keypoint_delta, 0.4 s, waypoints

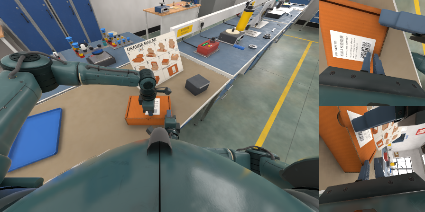R 47 465 313, 3 28 96, 2 -96 28, 15. L -44 466 323, 1 100 0, -2 0 -100, 9. Base. Head 0 52. Camera 1361, 0 79 62, 100 0 0

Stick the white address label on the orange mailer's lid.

R566446485499535491500468511 L435450507499499476501499525 B500500500
